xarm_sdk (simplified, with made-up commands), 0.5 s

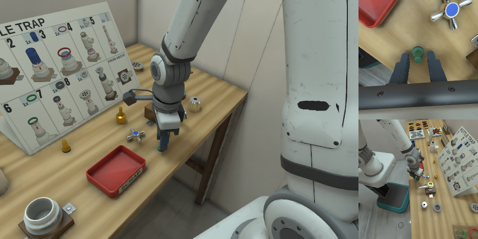R 433 11 854, 0 1 -100, 95 -31 0, 28. Camera 51 268 1332, 59 -47 -65, -53 -84 12
arm.set_servo_cartesian([433.0, 11.4, 854.2, 180.0, -0.3, 71.7])
arm.set_gripper_position(219)

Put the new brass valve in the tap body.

arm.set_servo_cartesian([460.4, 69.9, 900.3, 179.9, -0.4, 62.0])
